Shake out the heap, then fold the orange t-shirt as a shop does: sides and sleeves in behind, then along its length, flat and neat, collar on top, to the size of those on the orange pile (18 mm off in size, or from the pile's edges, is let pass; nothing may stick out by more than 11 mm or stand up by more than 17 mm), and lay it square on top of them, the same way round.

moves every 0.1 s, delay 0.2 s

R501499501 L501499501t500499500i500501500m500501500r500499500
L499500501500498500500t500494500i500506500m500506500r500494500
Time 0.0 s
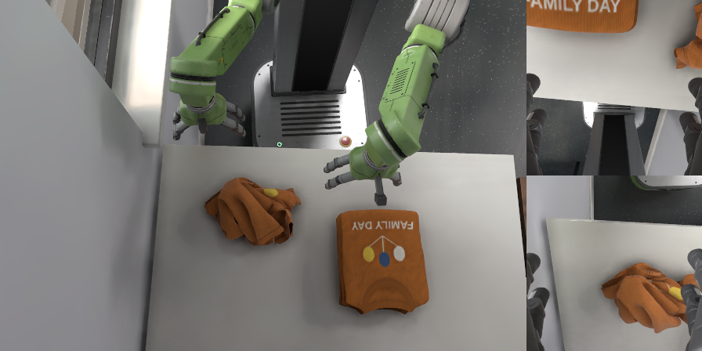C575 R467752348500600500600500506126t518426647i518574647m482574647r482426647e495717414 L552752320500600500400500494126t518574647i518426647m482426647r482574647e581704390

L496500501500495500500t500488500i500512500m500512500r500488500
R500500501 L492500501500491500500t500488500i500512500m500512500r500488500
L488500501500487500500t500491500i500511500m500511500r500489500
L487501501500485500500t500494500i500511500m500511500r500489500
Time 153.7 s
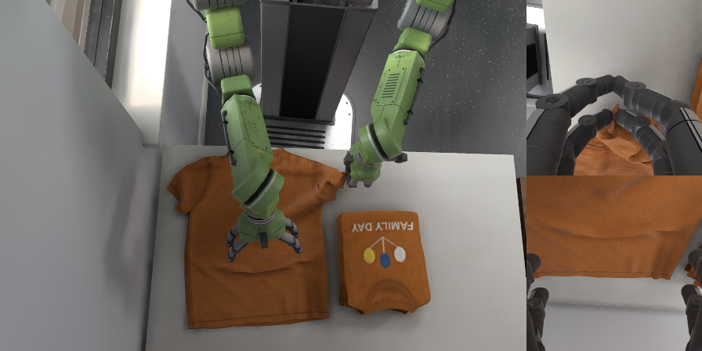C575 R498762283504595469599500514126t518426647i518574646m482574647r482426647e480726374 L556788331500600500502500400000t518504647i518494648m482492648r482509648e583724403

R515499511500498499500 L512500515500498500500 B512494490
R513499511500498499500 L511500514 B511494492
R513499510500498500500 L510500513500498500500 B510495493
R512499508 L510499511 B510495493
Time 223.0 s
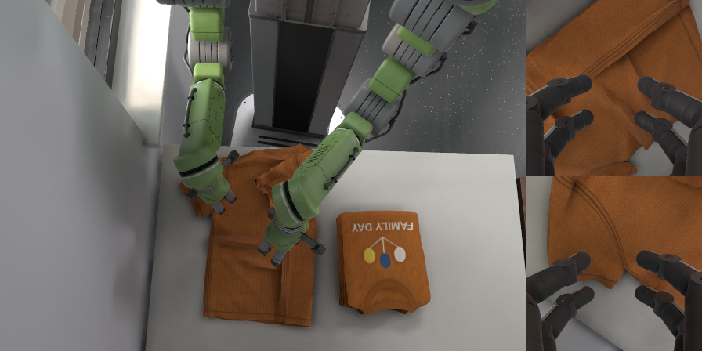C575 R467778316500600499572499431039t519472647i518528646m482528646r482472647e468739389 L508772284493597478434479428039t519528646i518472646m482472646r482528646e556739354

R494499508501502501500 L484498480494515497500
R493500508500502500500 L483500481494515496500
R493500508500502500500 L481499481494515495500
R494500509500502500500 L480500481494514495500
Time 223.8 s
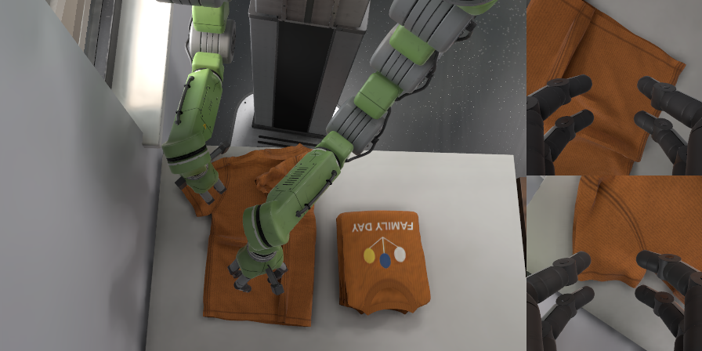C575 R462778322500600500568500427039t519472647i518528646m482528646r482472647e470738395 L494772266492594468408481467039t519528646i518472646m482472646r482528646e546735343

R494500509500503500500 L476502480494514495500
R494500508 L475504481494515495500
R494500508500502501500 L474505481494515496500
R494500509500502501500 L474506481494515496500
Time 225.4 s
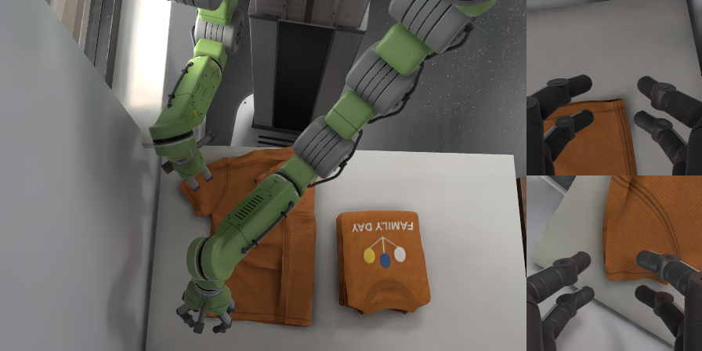C575 R454779330500600500562500422038t519473647i518527646m482527646r482473647e473738401 L467778244488588454402497521039t519527646i518473646m482473646r482527646e528725328

R499518501t500507498i500491498m500491498r500509498 L499517502t500492498i500511497m500511497r500489497
R499519501t500501500i500499500m500499500r500501500 L498517501501498499500t500499500i500502500m500502500r500498500
R498518501t500499501m500500501r500499501 L499518502501498499500t500495498i500507498m500507498r500492498
R498518501 L498516502500498500500t500503501i500496502m500494502r500505502
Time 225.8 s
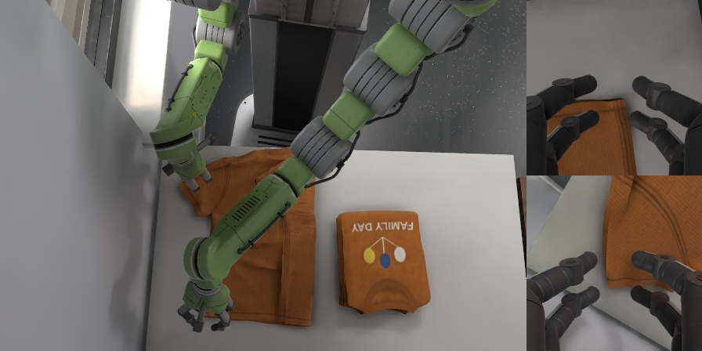C575 R454785330500600500562500421027t519479646i518522646m482522646r482479646e474739402 L466783244490588454402499519028t519522646i518478645m482480646r482521645e527724328

R499516501i500502501 L499516502500498500500
R500512501500500500500t500499500 L499512501500498500500m500494502
R500507501 L500507501
R500503501
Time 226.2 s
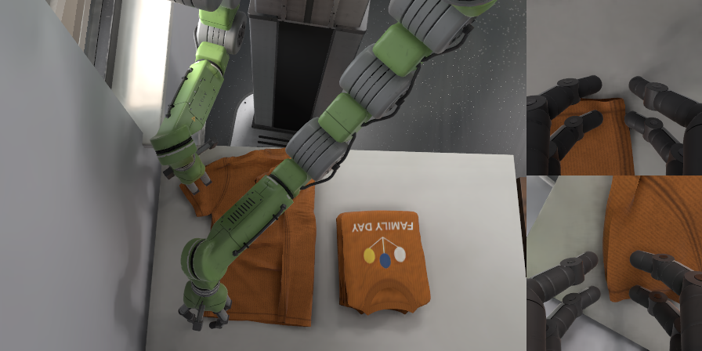C575 R453792330500600500562500421028t519478647i518522646m482522646r482478647e474741403 L465791245492589455401500516025t519521646i518480646m482480646r482520646e525723327

L501500501500500500500
hold
hold
hold
L501500500
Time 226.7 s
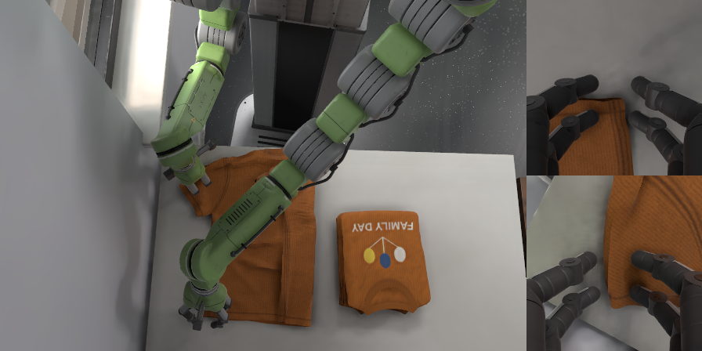C575 R452794330500600500562500422029t519478647i518523647m482522646r482478647e474741403 L465793245493589455401500515028t519522646i518478647m482478647r482522647e524722326

L501502500
L501503501
L501502501
L501502501
L502502501
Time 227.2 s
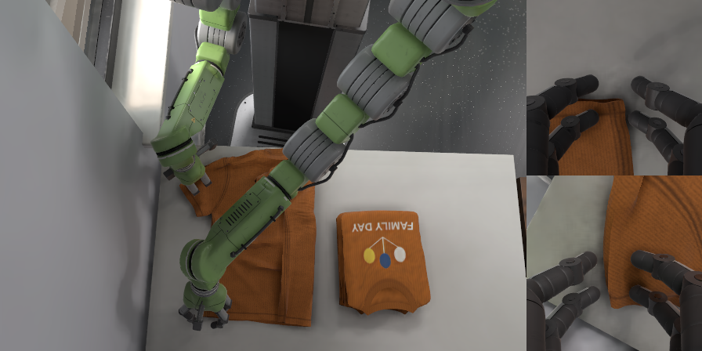C575 R452794330500600500562500422029t519478647i518523647m482522646r482478647e474741403 L465794245493589455401500515028t519522646i518478647m482478647r482522647e523722326

L502503501
L501503501
L501502501
L501503501
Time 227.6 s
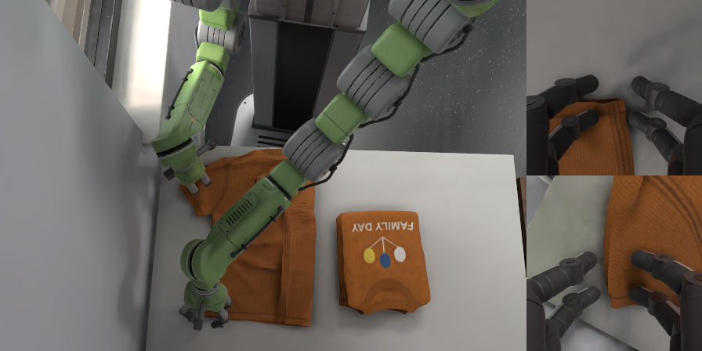C575 R452794330500600500562500422029t519478647i518523647m482522646r482478647e474741403 L465795245493589455401500515028t519522646i518478647m482478647r482522647e523722326

L501504501
L502505501
L501499501
hold
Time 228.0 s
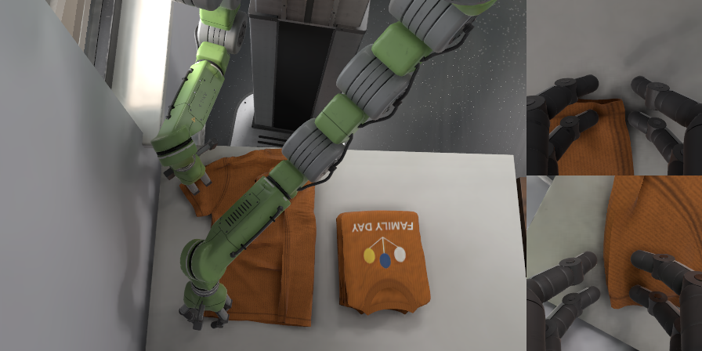C575 R453794330500600500562500422029t519478647i518523647m482522646r482478647e474741403 L465796245493589455401500515028t519522646i518478647m482477646r482522646e523722325

L501500500
hold
hold
hold
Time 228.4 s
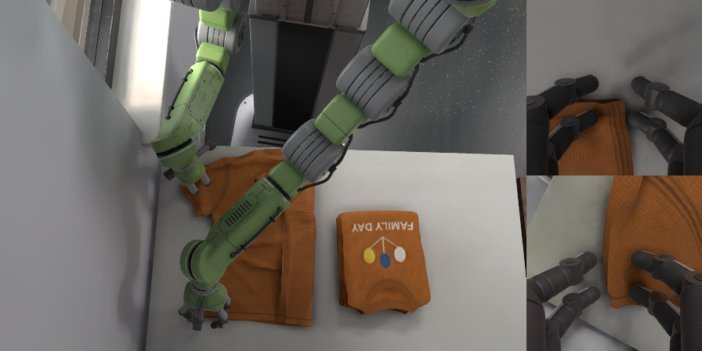C575 R452794330500600500562500422029t519478647i518523647m482522646r482478647e474741403 L465796245493589455401500515028t519522646i518478647m482477647r482522647e523722325

R501500501
R501501500
R501502500
R501503501
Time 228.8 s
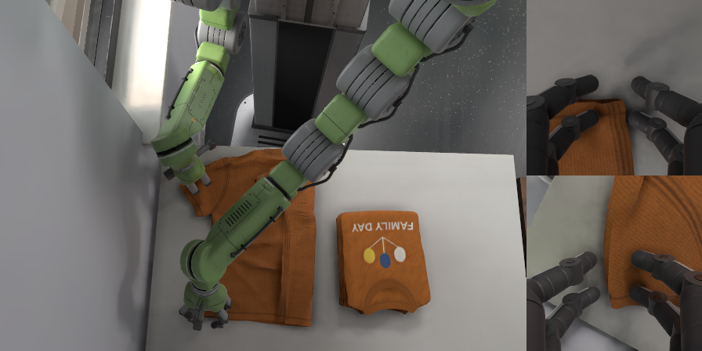C575 R452795330500600500562500421029t519478647i518523647m482522646r482478647e474741403 L465796245493589455401500515028t519522646i518478647m482478647r482522647e523722325

R501503501
R501502501
R501502500
R501502501
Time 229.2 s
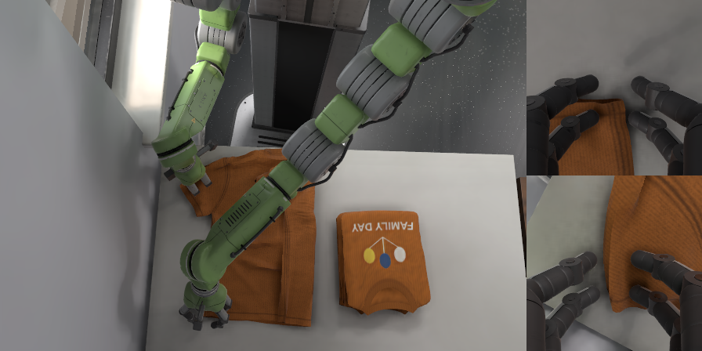C575 R452796330500600500562500422029t519478647i518523647m482522646r482478647e474741403 L465796245493589455401500515028t519522646i518478647m482478647r482522647e523722325

R501503501
R501503501
R501502500
R501502500
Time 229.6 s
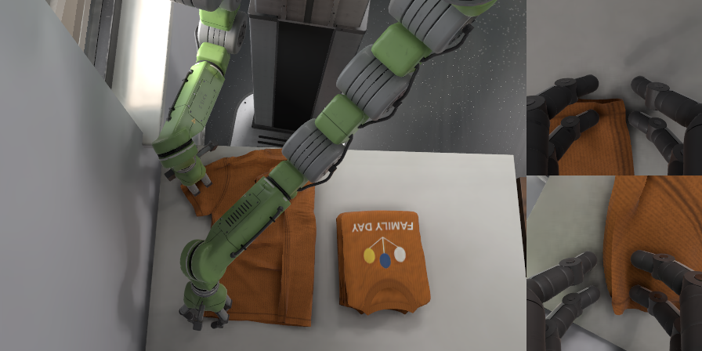C575 R453797330500600500562500421029t519478647i518523647m482522646r482478647e475741403 L465796245493589455401500515028t519522646i518478647m482478647r482522647e523722325

R501503501
R501499501 L501499501
R500499501m500502501 Lm500499500
hold
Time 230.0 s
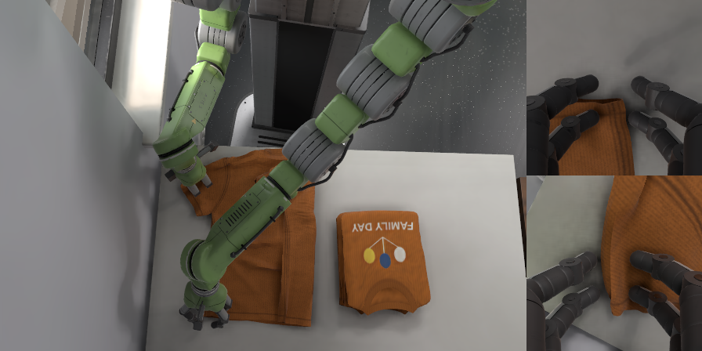C575 R453798330500600500562500422028t519478647i518522646m482521646r482478647e475741403 L465796245493589455401500515028t519522646i518478647m482478647r482522647e523722325

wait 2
Lm500499501
Rt500501500i500499500m500499500r500502500 Li500501500r500499500
Rt500505500i500495500m500495500r500505500 Lt500496500i500505500m500504500r500495500
Lm500505500
Rt500505500i500495500m500495500r500505500 L501500500i500505500m500506500r500495500
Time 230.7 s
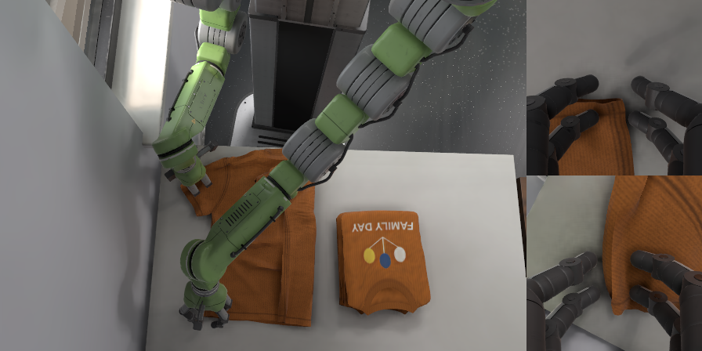C575 R452797330500600500562500422028t519478647i518522647m482522647r482478647e475741403 L465795245493589455401500515028t519522646i518478647m482478647r482522647e523722325

Rt500505500i500495500m500495500r500505500 Lt500496500i500505500m500505500r500495500
Rt500505500i500495500m500495500r500505500 Lt500496500i500505500m500505500r500495500
Rt500505500i500495500m500495500r500506500 Li500505500m500505500r500495500
Rt500505500i500495500m500495500r500506500 Lt500496501i500505500m500505500r500495500
